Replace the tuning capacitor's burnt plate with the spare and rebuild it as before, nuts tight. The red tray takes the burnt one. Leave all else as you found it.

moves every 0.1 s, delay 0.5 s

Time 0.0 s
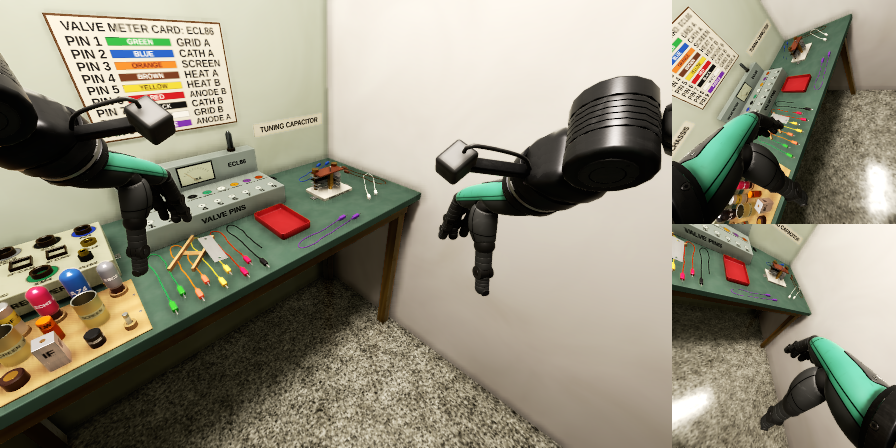C533 R548563327500600499495501600096t515488623i521606624m504606625r487607622l472604602e613496249 L444555327499600500505500400096t515512623i521394624m504394625r487393622l472396602e385546257 E498523

hold
B501500501
B503498502
B506497505
B510495507
L501500501 B513493510
B516491512
B519490514
B523489516
B525487519
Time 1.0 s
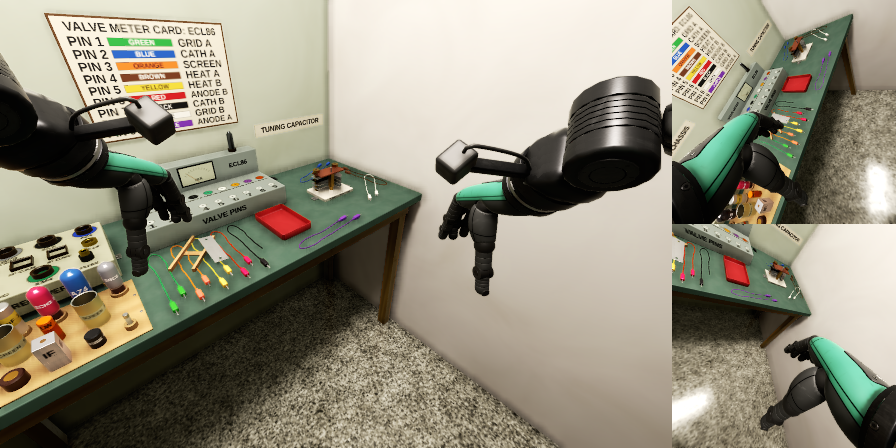C533 R548563327500600499495501600096t515488623i521606624m504606625r487607622l472604602e614496249 L444555327499600500505500400096t515512623i521394624m504394625r487393622l472396602e385546258 E498523

R500500501 B528486521
B531484523
B534483525
B535482527
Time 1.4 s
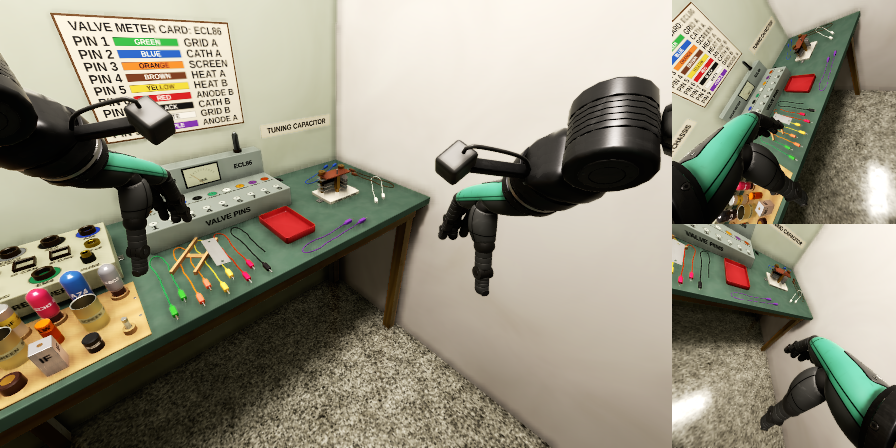C533 R548563327500600499495501600096t515488623i521606624m504606625r487607622l472604602e613496249 L444555327499600500505500400096t515512623i521394624m504394625r487393622l472396602e385546257 E498523

B537481528
B540480529
B542479531
B543479532
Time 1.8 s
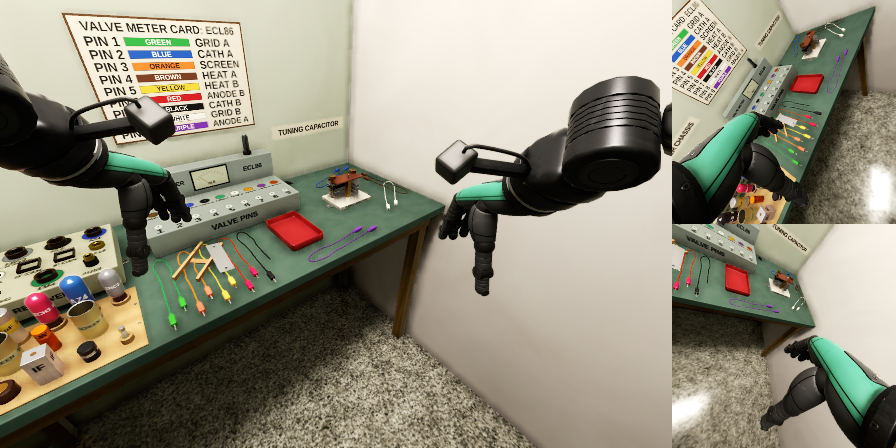C533 R548563327500600499495501600096t515488623i521606624m504606625r487607622l472604602e613496249 L444555327499600500505500400096t515512623i521394624m504394625r487393622l472396602e385546258 E498523

B545478533
B546477534
B547477535
B547477535
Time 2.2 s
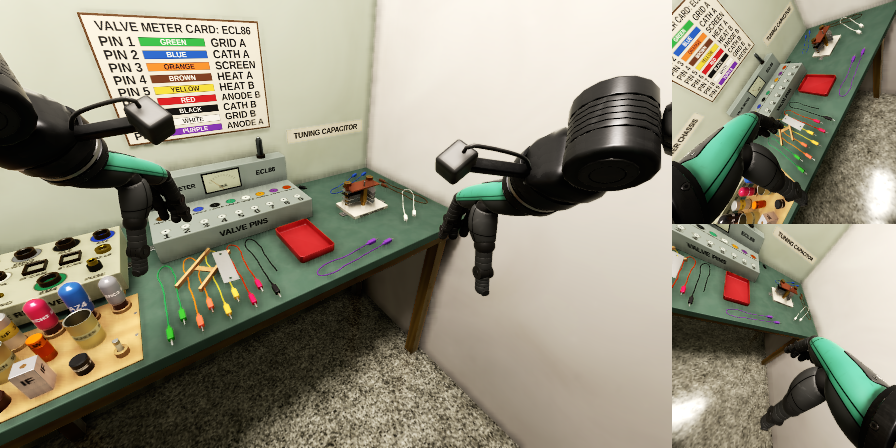C533 R548563327500600499495501600096t515488623i521606624m504606625r487607622l472604602e614496249 L444555327499600500505500400096t515512623i521394624m504394625r487393622l472396602e385546258 E498523

B548476535
B548476536
B548476536
B548477536
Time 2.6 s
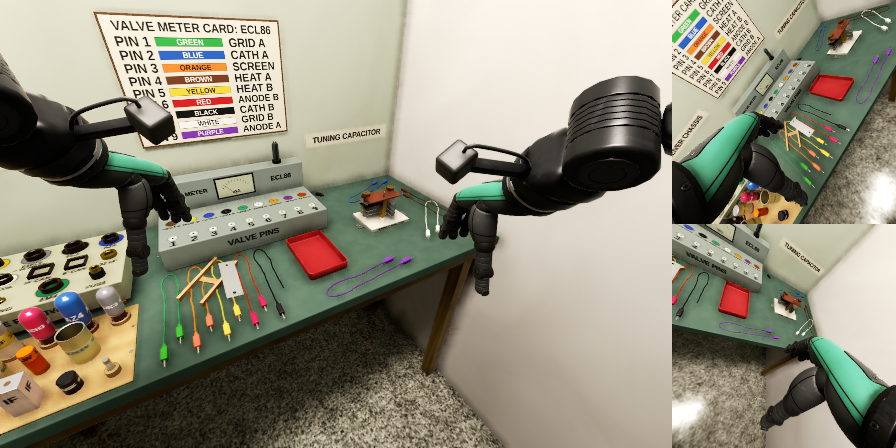C533 R548563327500600499495501600096t515488623i521606624m504606625r487607622l472604602e613496249 L444555327499600500505500400096t515512623i521394624m504394625r487393622l472396602e385546257 E498523

B547476535
B547477535
B546477534
B545478533
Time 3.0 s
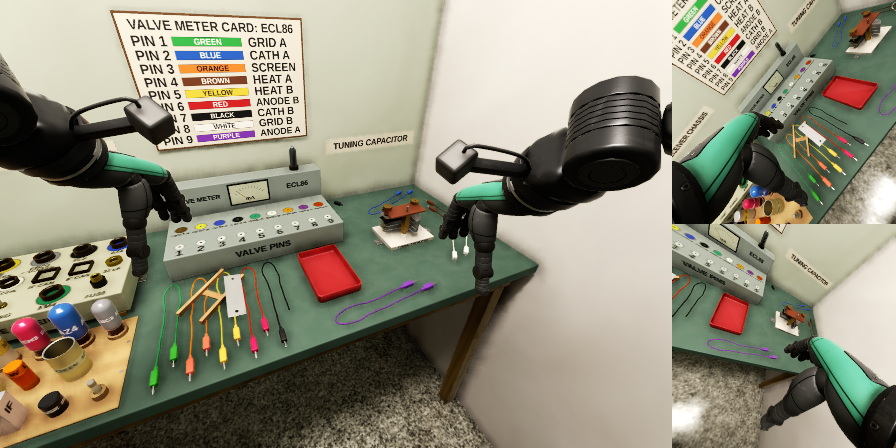C533 R548563327500600499495501600096t515488623i521606624m504606625r487607622l472604602e613496249 L444555327499600500505500400096t515512623i521394624m504394625r487393622l472396602e385546257 E498523

B542479531
B541480530
B539480529
B538481528
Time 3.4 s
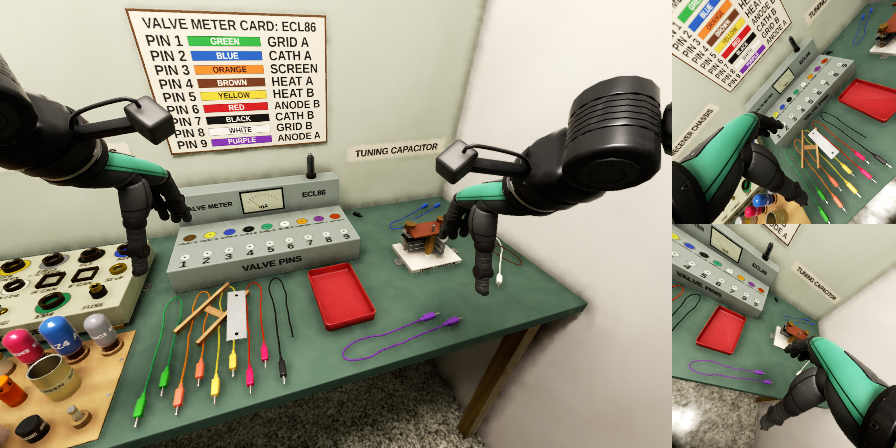C533 R548563327500600499495501600096t515488623i521606624m504606625r487607622l472604602e613496249 L444555327499600500505500400096t515512623i521394624m504394625r487393622l472396602e385546257 E498523

B535482527
B533483525
B530484523
B527486520
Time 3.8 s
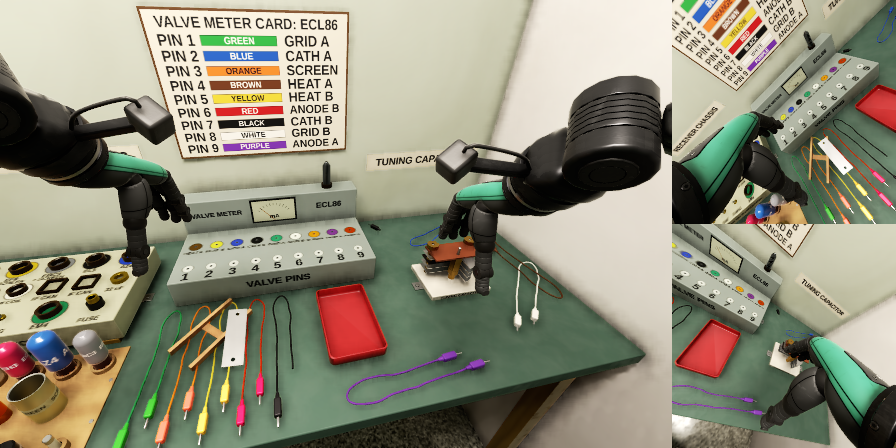C533 R548563327499600499495501600096t515488623i521606624m504606625r487607622l472604602e613496249 L444555327499600500505500400096t515512623i521394624m504394625r487393622l472396602e385546257 E498523

B524488518
B522489516
B519490514
B516492512
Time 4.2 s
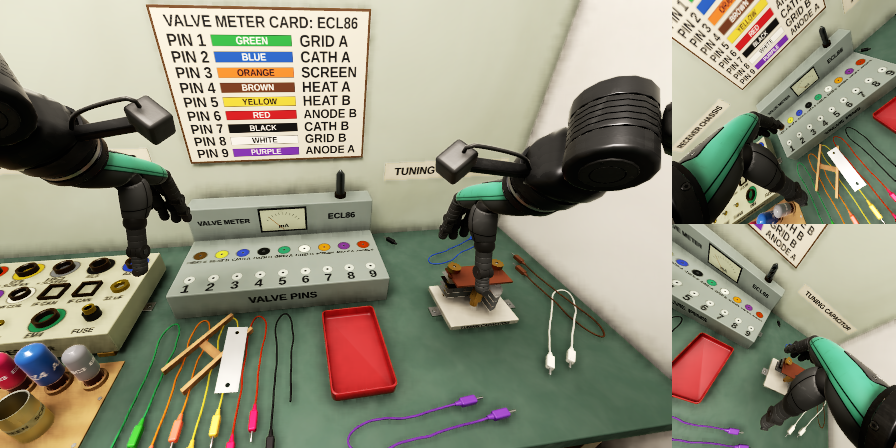C533 R548563327500600499495501600096t515488623i521606624m504606625r487607622l472604602e613496249 L444555327499600500505500400096t515512623i521394624m504394625r487393622l472396602e385546257 E498523

B512494509
B509495507
B505497504
hold
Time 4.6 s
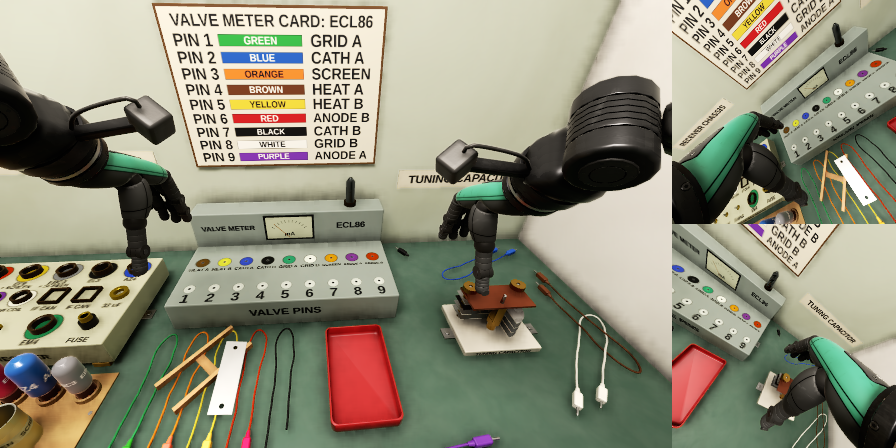C533 R548563327500600499495501600096t515488623i521606624m504606625r487607622l472604602e613496249 L444555327499600500505500400096t515512623i521394624m504394625r487393622l472396602e385546257 E498523

hold
hold
E491508
E468529
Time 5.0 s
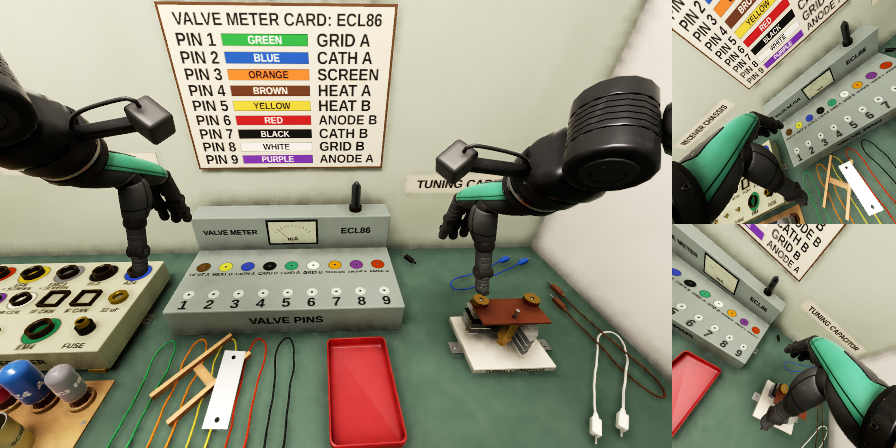C533 R548563327500600499495501600096t515488623i521606624m504606625r487607622l472604602e613496249 L444555327499600500505500400096t515512623i521394624m504394625r487393622l472396602e385546257 E498523

E438558
E414580
E408585
E426568
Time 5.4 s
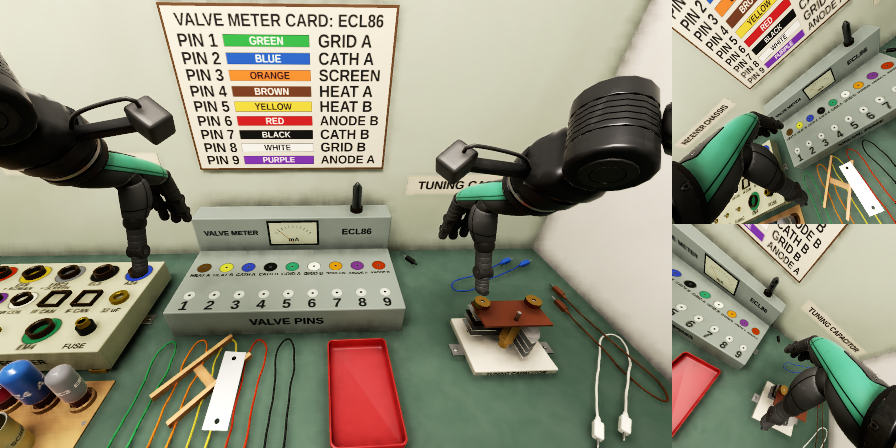C533 R548563327500600499495501600096t515488623i521606624m504606625r487607622l472604602e614496249 L444555327499600500505500400096t515512623i521394624m504394625r487393622l472396602e385546257 E498523

hold
hold
hold
hold
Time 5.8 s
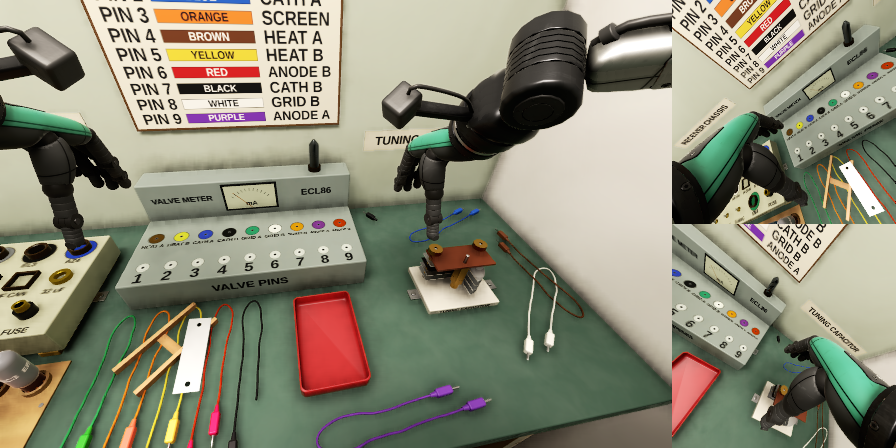C542 R529559335500600499478501597096t515488623i521606624m504606625r487607622l472604602e607492270 L427551316499600500523500403096t515512623i521394624m504394625r487393622l472396602e381543237 E487533

hold
hold
hold
L498500493
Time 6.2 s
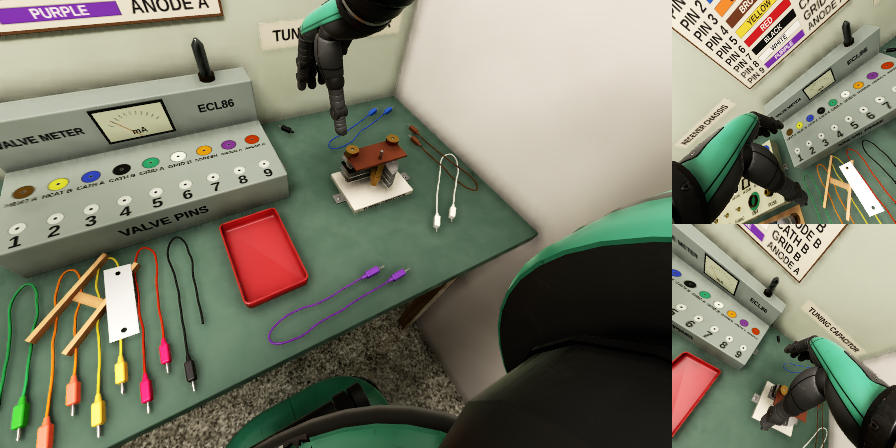C555 R502555340500600499455501589096t515488623i521606624m504606625r487607622l472604602e594488297 L407547298499600500546500411096t515512623i521394624m504394625r487393622l472396602e382538210 E473547

L495500484
L490499470
L487499459
L484500450
L483500446
L482500445
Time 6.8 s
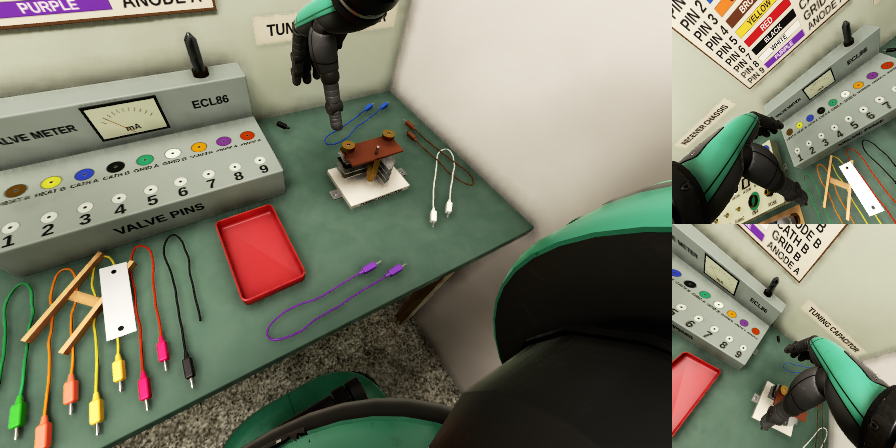C555 R501555341500600499454501589096t515488623i521606624m504606625r487607622l472604602e593488297 L406547296499600500546500411096t515512623i521394624m504394625r487393622l472396602e382538208 E472547

L482499445e547460419
L483500446
L483499448
L485500456
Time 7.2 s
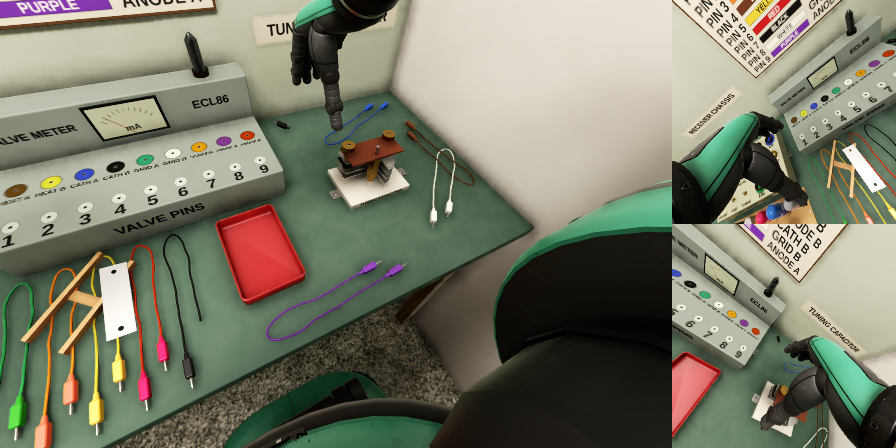C555 R501554341500600499454501589096t515488623i521606624m504606625r487607622l472604602e593488297 L402547282499600500546500411096t515512623i521394624m504394625r487393622l472396602e383533188 E472547

L487499465
L491500477
L494500485
hold
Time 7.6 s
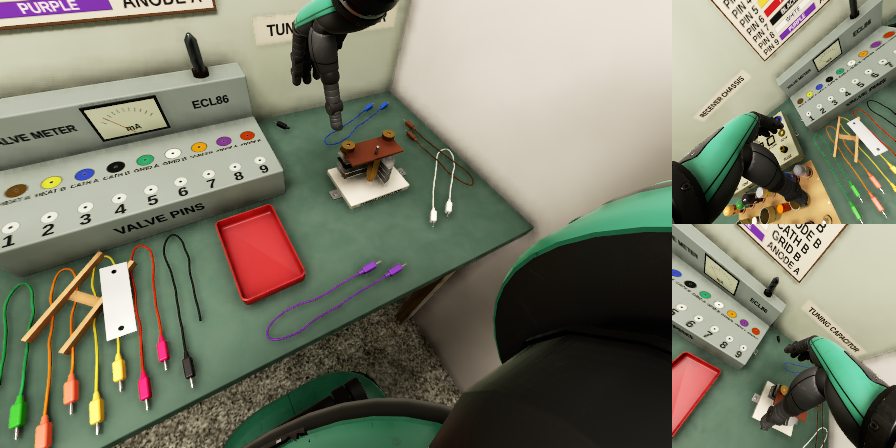C555 R501554341500600499454501589096t515488623i521606624m504606625r487607622l472604602e593488297 L395547260499600500546501411096t515512623i521394624m504394625r487393622l472396602e400518155 E472547

hold
L500500500
hold
hold
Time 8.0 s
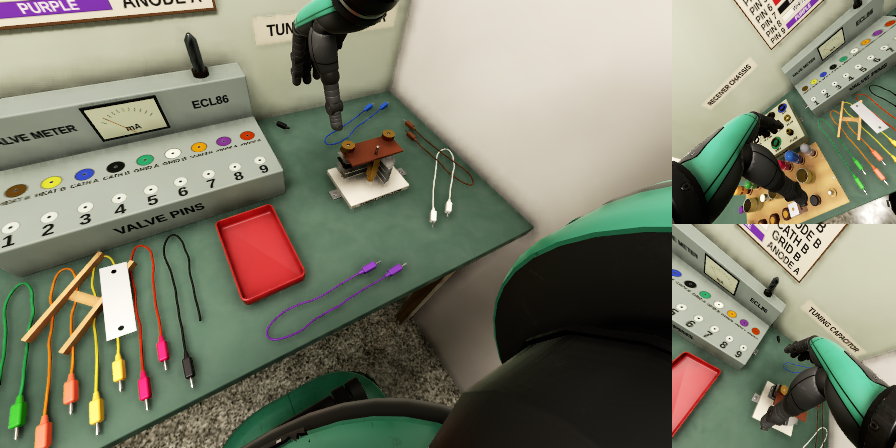C555 R501554341500600499454501589096t515488623i521606624m504606625r487607622l472604602e593488297 L390547245499600500546501411096t515512623i521394624m504394625r487393622l472396602e416517142 E472547

hold
R502499502
R506498504501502500500
R510497507501503500500e506500495
R514496509501504500500e508500493
R518494512502505501500e510501491
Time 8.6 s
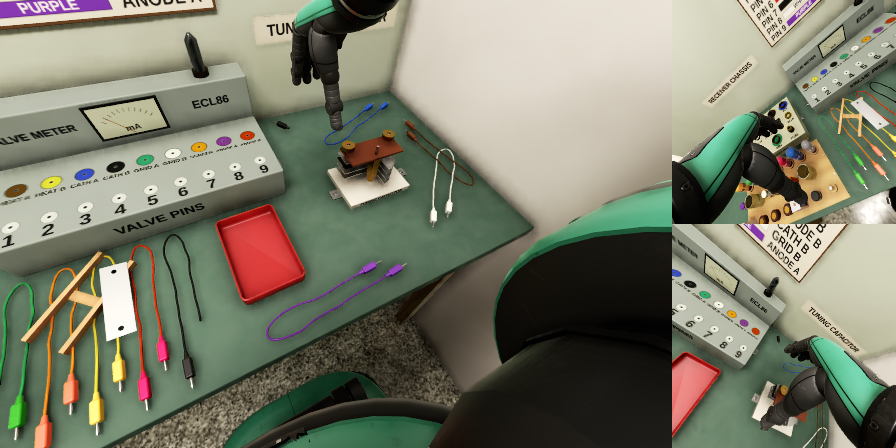C555 R501554341500600499454501589096t515488623i521606624m504606625r487607622l472604602e593488297 L389547243499600500546500411096t515512623i521394624m504394625r487393622l472396602e418517141 E472547

R523494514502506501500e513503489
R526493515502507501500e515504487
R529493516502508501500e516506487
R532494516502508501500e518508486
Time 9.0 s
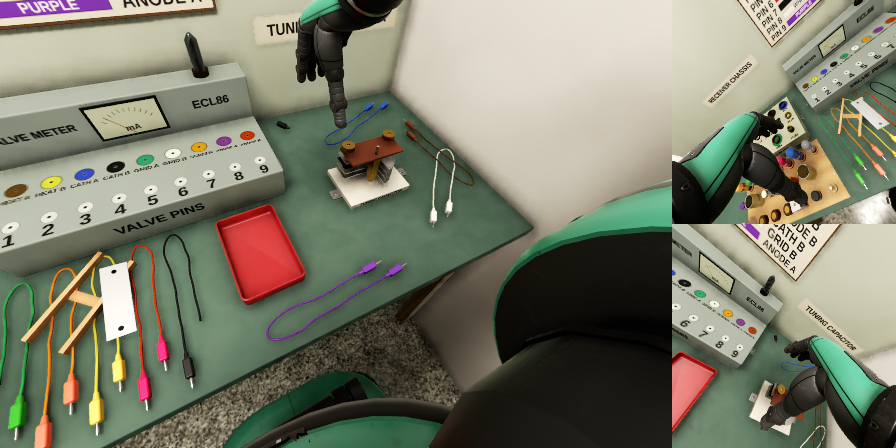C555 R503554342500600500456500590096t515488623i521606624m504606625r487607622l472604602e595488296 L389547243499600500546500411096t515512623i521394624m504394625r487393622l472396602e418517141 E472547

R534495515502508502500e519509484
R535497514501509503500e519512484
R535498513501509503500e519515485
R534501512500508503500
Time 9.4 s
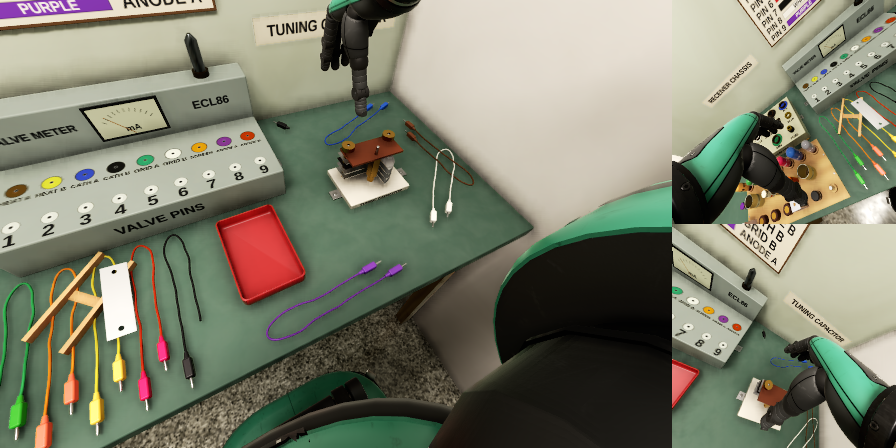C555 R511552348498600502463497593096t515488623i521606624m504606625r487607622l472604602e600489292 L389547243499600500546500411096t515512623i521394624m504394625r487393622l472396602e418517141 E472547

R532503509500507504500
R528507507499507504500e517522489
R524509506498506504500e516525492
R519512504497504504500e513527496
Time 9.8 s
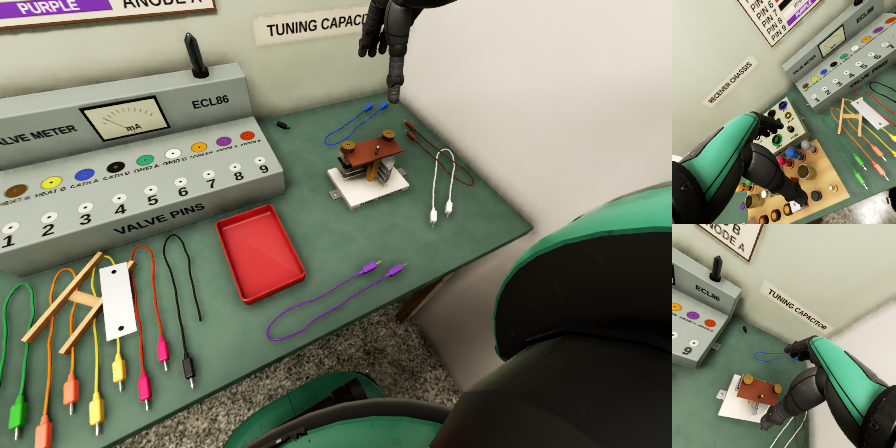C555 R524550354495600505474494596096t515488623i521606624m504606625r487607622l472604602e607494286 L389547243499600500546500411096t515512623i521394624m504394625r487393622l472396602e418517141 E472547

R513514503498503505500e511528497
R507516502498501505500e508530501
R501517501497499504500e505529505
R495517500497498503500e502526508
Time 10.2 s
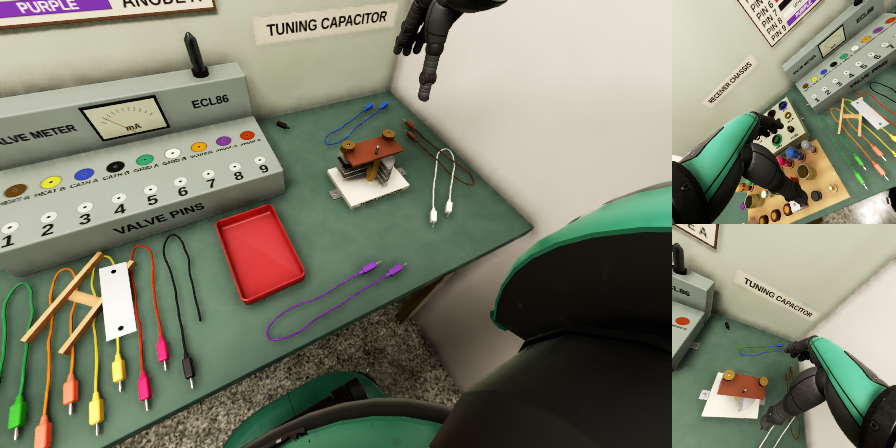C555 R536551358490599505484493599096t515488623i521606624m504606625r487607622l472604602e615502281 L389547243499600500546500411096t515512623i521394624m504394625r487393622l472396602e418517141 E472547

R489517499497496503500e500525510
R485516498498495502500e498524512
R482514498498494501500e495522516
R479512497499493500500e493516517
